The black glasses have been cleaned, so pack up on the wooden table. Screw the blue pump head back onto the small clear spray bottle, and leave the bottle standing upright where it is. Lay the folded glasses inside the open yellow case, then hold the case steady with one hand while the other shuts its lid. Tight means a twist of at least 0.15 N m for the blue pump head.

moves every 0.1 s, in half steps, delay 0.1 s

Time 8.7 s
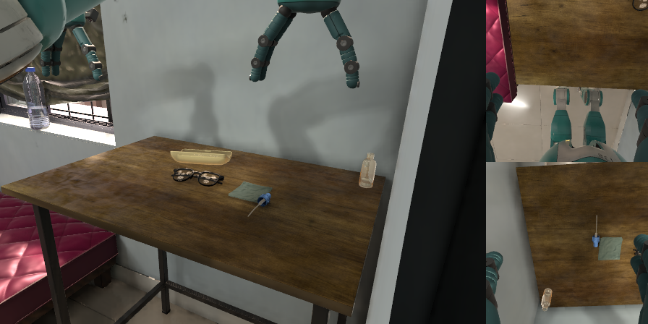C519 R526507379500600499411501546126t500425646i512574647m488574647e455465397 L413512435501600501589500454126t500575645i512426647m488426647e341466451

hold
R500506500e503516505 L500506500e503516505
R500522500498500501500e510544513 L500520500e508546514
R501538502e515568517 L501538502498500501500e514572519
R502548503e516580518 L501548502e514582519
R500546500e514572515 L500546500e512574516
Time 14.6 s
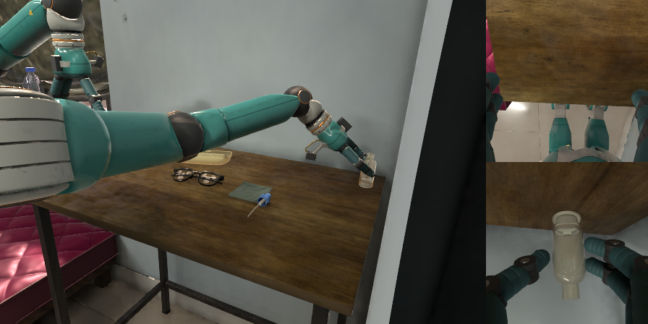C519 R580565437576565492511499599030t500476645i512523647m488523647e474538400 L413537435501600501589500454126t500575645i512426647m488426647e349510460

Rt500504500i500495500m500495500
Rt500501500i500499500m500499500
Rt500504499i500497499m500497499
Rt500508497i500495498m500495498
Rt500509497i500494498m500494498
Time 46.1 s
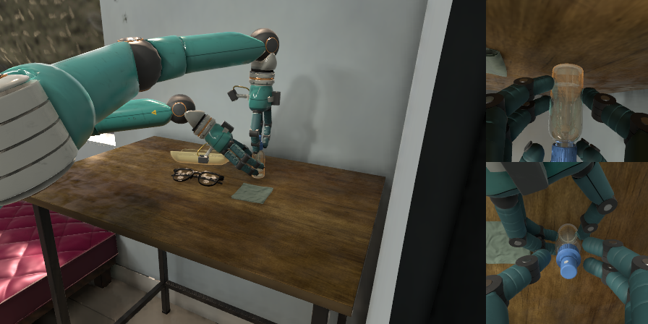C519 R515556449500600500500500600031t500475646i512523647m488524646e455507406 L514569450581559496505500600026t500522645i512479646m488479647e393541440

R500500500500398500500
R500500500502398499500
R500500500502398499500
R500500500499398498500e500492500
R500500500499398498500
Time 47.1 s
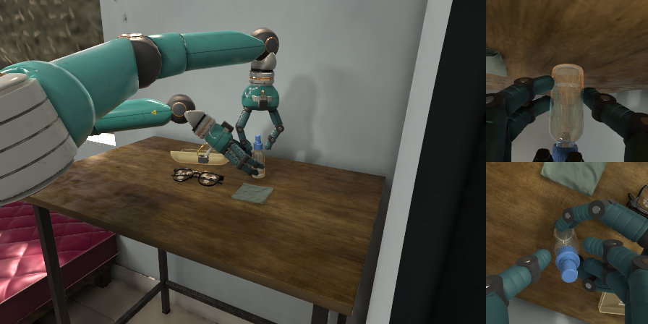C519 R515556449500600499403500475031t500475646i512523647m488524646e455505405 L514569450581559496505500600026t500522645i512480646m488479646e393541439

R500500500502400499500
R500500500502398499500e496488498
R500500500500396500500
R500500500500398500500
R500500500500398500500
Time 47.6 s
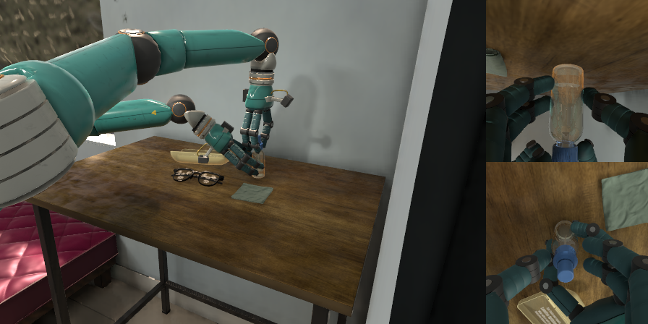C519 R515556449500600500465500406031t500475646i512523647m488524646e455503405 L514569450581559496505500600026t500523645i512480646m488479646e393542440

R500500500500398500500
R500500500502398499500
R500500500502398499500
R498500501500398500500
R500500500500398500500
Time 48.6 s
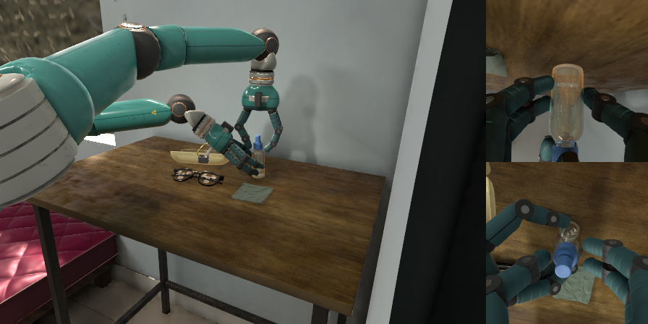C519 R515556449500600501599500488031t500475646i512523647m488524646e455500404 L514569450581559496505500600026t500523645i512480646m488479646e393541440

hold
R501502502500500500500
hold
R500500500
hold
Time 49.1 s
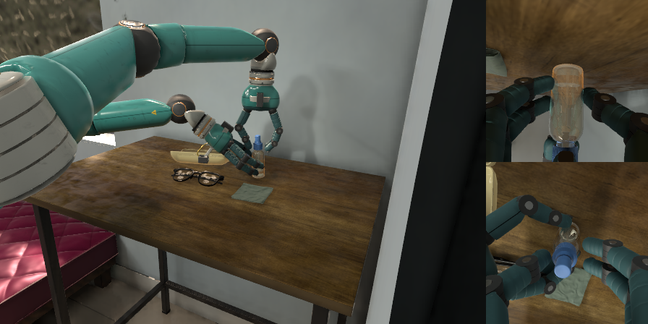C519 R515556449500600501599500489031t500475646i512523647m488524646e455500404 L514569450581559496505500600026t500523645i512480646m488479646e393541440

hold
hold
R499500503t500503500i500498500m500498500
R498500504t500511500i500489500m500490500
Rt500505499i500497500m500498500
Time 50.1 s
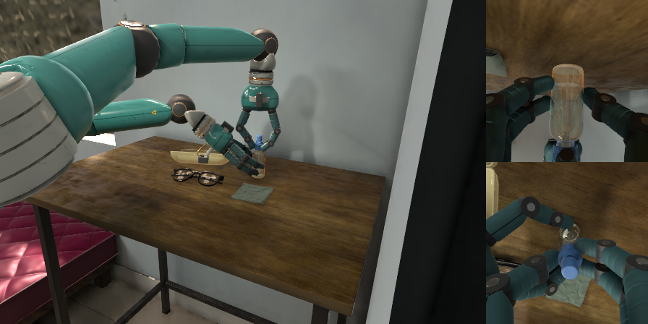C519 R515556449500600501599500489013t500486644i512517646m488515645e455500404 L514569450581559496505500600026t500523645i512480646m488479646e393541440

R500498500500544500500t500517492i500483493m500488496
R500498500498586501500i500483494
R500498500498606501500
R502500499500608500500
R500500500500608500500 Lt500487496i500509498m500510498
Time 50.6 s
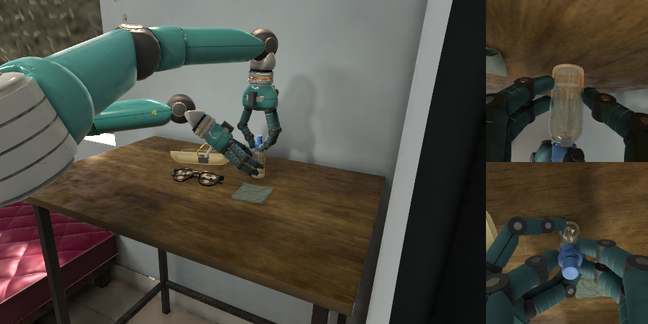C519 R515556449500600500573500432014t500485644i512517646m488515645e455502405 L514569450581559496505500600026t500522645i512480646m488479646e393541440

R500500500500608500500
R500500500500608500500
R499498498501610502500
R499498498501608502500
R502500499498610501500e506496499
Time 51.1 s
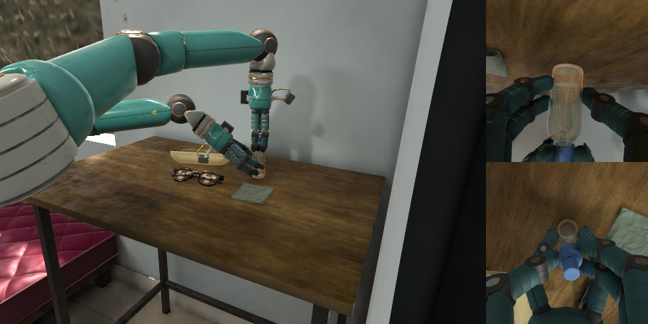C519 R515556449500600500481500402014t500485644i512517646m488515645e454504405 L514569450581559496505500600026t500521645i512479646m488478647e393541440

R500500500498608501500
R500500500500608500500
R500500500500608500500
R500500500500608500500
R500500500499608503500
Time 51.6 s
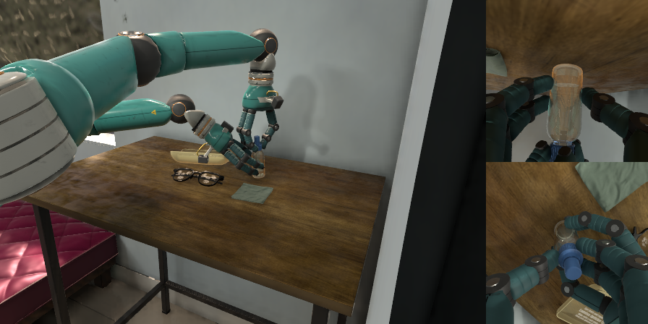C519 R515556449501600500407500464014t500485644i512517646m488516646e455505405 L514569450581559496505500600026t500521645i512479646m488478647e393541440

R497500499499610503500
R500500500500610500500
R498500501500600500500t500519491i500483493m500485494
R498500501501562502500t500518492m500486494
R500500500501522502500i500484493m500486495
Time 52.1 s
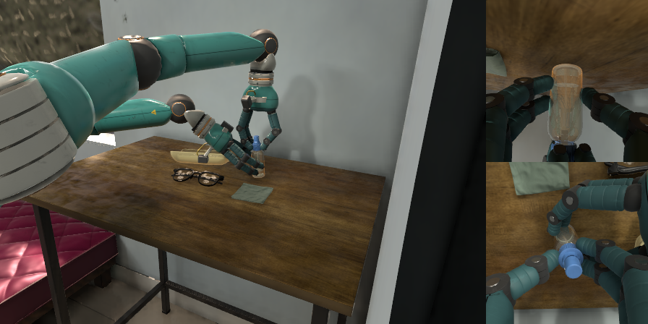C519 R515556449500600500419500558013t500485644i512517646m488515645e455506406 L514569450581559496505500600026t500522645i512479646m488479647e393541440

Rt500519491i500483493m500485494
Rt500522489i500480491m500483493
Rt500518492i500484493m500487495
Lt500484494i500513496m500513496
Lt500475488i500520492m500521492
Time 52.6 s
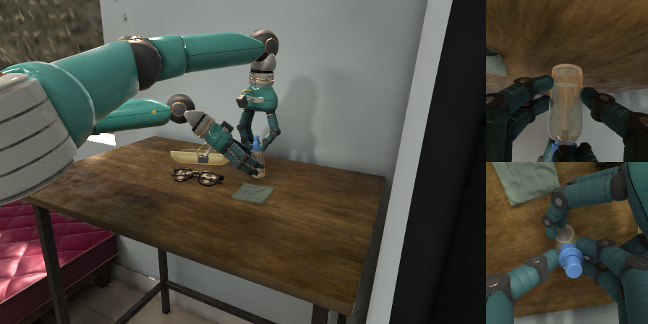C519 R515556449500600500420500559013t500485644i512517646m488515646e455506406 L514569450581559496505500600026t500522645i512479646m488479647e393541440

R498500501500504500500 Lt500470485i500524490m500524490
R498500501500524500500 Lm500524490
R500500500500544500500 Li500523491
R500500500500554500500
R501500502501556502500
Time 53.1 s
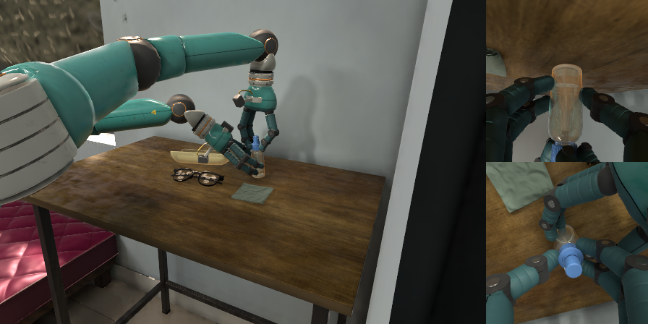C519 R515556449500600500435500576013t500485644i512517646m488515646e454506406 L514569450581559496505500600024t500521645i512480646m488480646e393541439

R501498502501556502500
R500498500498556501500t500519491i500482492m500485494
R498500501500556500500t500522489i500480491m500483493
R501498502500556500500t500524487i500478490m500481491
R501498502500554500500t500526486m500480491
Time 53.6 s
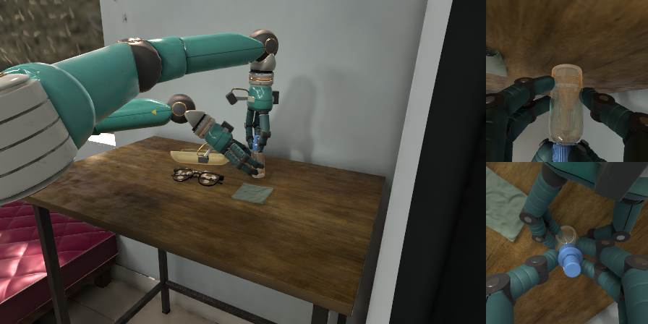C519 R515556449500600500486500599013t500485644i512516646m488515645e455507406 L514569450581559496505500600024t500521645i512481645m488480646e393541439

R501500502500552500500i500478490
R500498500501534502500
hold
hold
hold
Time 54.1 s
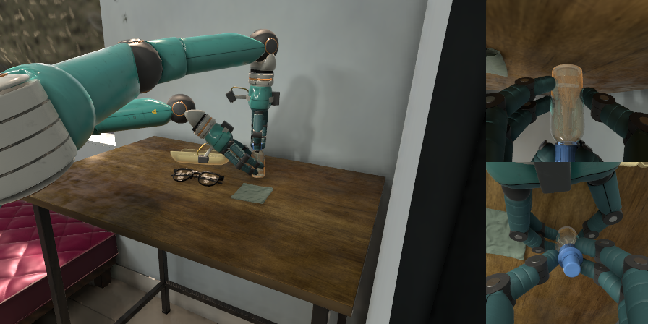C519 R515556449499600500511500599013t500485644i512516646m488515645e455507406 L514569450581559495506500600024t500522645i512481645m488481646e393541439

hold
R501500502500518500500
R501500502500530500500
R500498500500522500500
R502498499502510499500
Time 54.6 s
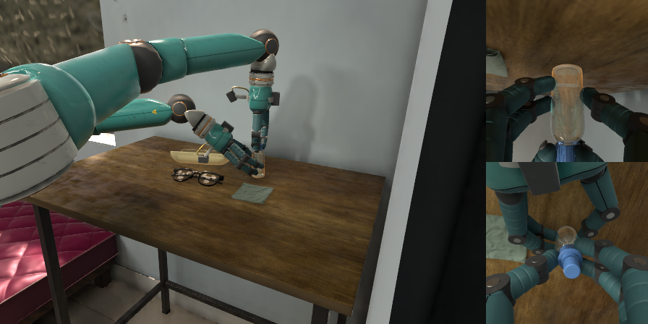C519 R515556449499600500523500597013t500485644i512515646m488516646e455507406 L514569450581559495506500600024t500522645i512481645m488481646e393541439

hold
hold
hold
hold
hold
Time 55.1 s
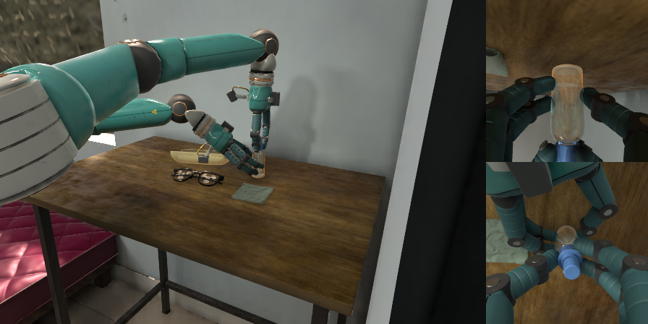C519 R515556449500600501524499597013t500485644i512514646m488516646e455507406 L514569450581559495506500600024t500522645i512481645m488481646e393541439

hold
hold
hold
R500498500500516500500
R500498500500526500500
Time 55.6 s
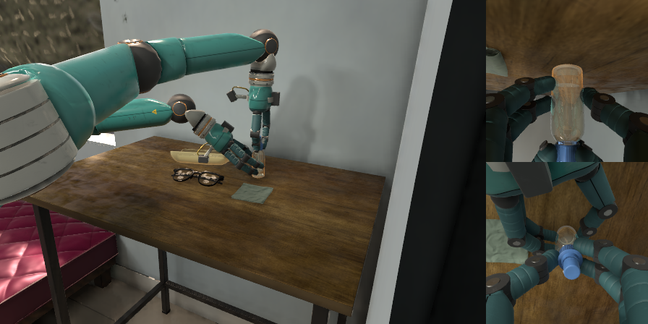C519 R515556449500600501528499596013t500485644i512514646m488516646e454507406 L514569450581559495506500600024t500522645i512481645m488481646e393541439

R500500500500520500500i500481491m500478490
hold
hold
hold
hold
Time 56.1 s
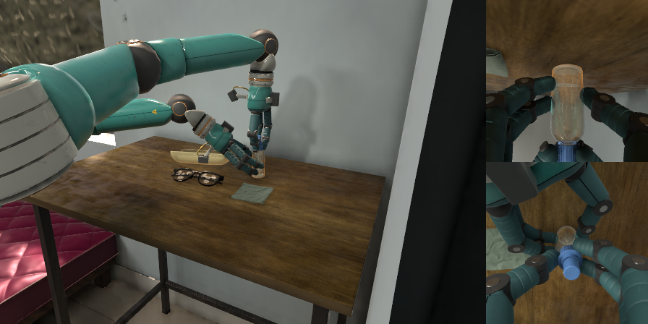C519 R515556449500600501536500593013t500485644i512514646m488517646e454508406 L514569450581559495506500600024t500522645i512481645m488481646e393541439

hold
hold
hold
hold
hold
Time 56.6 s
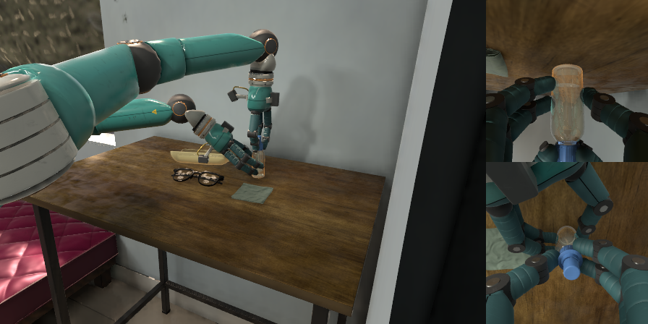C519 R515556449500600501535500593013t500485644i512514646m488517646e454508406 L514569450581559495506500600024t500522645i512481645m488481646e393541439

Rt500515494i500490496m500487495 Lt500482493i500512497m500513496
Rt500501500i500499500m500499500 Lt500498500i500501500m500501500
Rt500499500i500501500m500501500 Lt500501500i500499500m500499500
Rt500498500i500503500m500502500 Lt500502500i500497500m500497500
Rt500497500i500504500m500502500 Lt500502499i500496500m500497499
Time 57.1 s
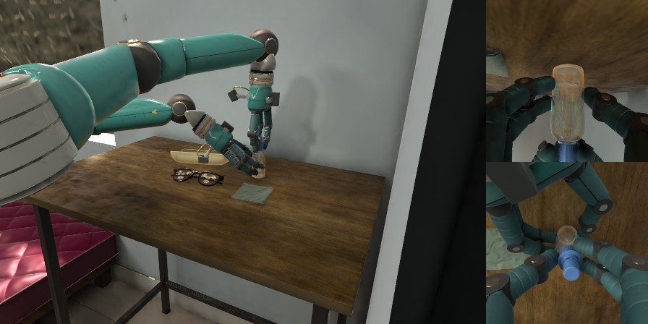C519 R515556449500600501536499593017t500483645i512515646m488519646e454508406 L514569450581559495506500600028t500525646i512480645m488479646e393541439

Rt500493500i500510500m500506500 Lt500506499i500492501m500493500
Rt500487500i500516500m500512500 Lt500513499i500484501m500487500
Rt500489501i500512500m500509500 Lt500511500i500488501
Ri500507500 Lt500506500
hold
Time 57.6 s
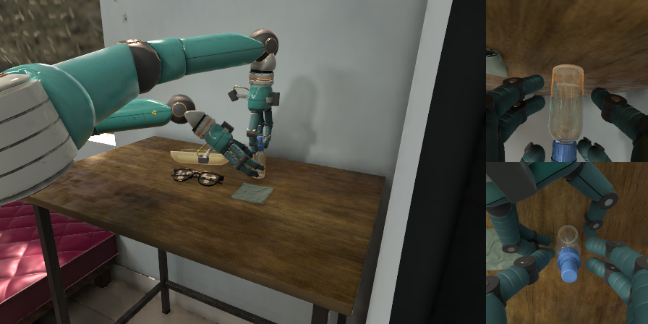C519 R515556449500600501537499593042t500471645i512530646m488530646e454508406 L514569450581559496505500600054t500537645i512466646m488466646e393541439

hold
Rt500499500
hold
hold
hold
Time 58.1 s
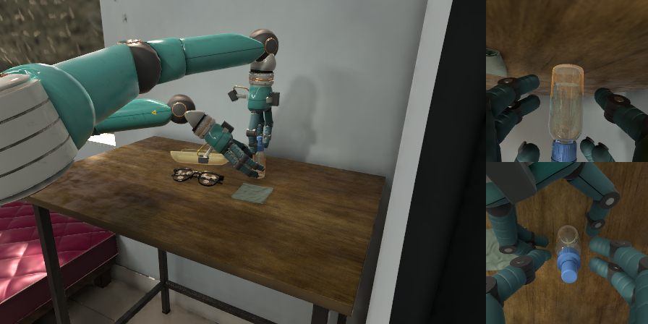C519 R515556449500600501537499593043t500469646i512530646m488530646e454508406 L514569450581559496505500600054t500537645i512465646m488465646e393541439

hold
R500456500t500494500i500506500m500506500 L456490501
R501420497502496499500t500492500i500508500m500508500 L414476506501500502500
R498434482512470497500e480456494 L404466519502498511500
R501472467526440496500e451468497 L415456526504496518500
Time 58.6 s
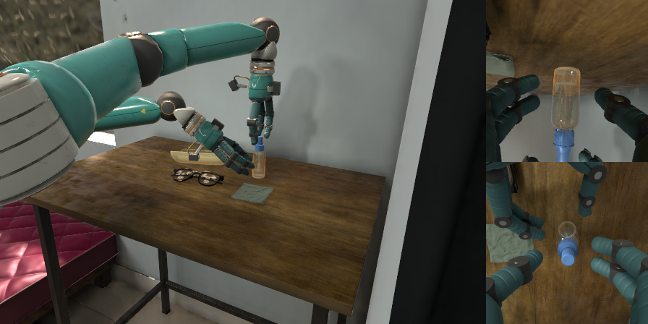C519 R515546449501600502533497595054t500464646i512535646m488535646e453501405 L502565451580560497504499600054t500537645i512465646m488465646e380542448

R502494461532424492500t500498500e444476497 L422452534506494525500
R501500460535420485500e451486497 L423448538505494527500
R500512465537418480500e463492497 L422446541505494527500
R501524471537418472500 L420444542506492529500
R501530478537420465500 L422444541506492529500
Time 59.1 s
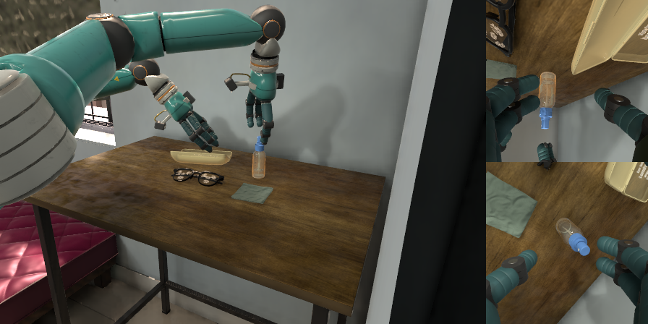C519 R515545440499594535461468586059t500461646i512538646m488538646e441497404 L480552461564576505499494600054t500537645i512465646m488465646e370526456

R501534483537422461500 L422446541506494529500
R502538487538424455500 L422446541506494529500
R501542490538428448500 L420444542506492529500
R499544491538432444500 L420444542508492528500
R501542490539436441500 L420446542508492528500
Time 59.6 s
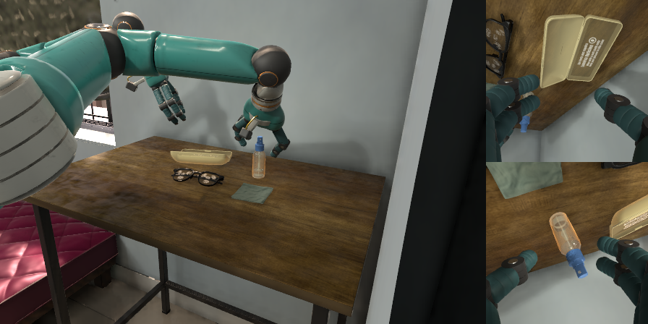C519 R515556436499573568404481519059t500461646i512538646m488538646e441506406 L456535474539591515494486599054t500537645i512465646m488465646e364511457

R503530493528456454500 L423446543506492529500
R501512497 L425446542505494527500
R498502501 L447462528504496518500
R498500501500500500500 L477486512503498508500
L497500502
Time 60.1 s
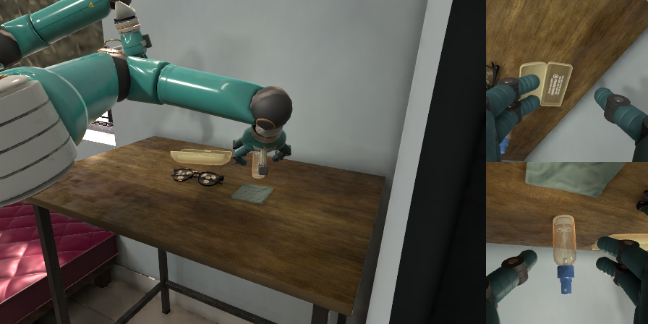C519 R515560436499564576400500499059t500461646i512538646m488538646e443512407 L439525482521596520492481598054t500537645i512465646m488465646e361501456

R500500500
hold
hold
hold
hold
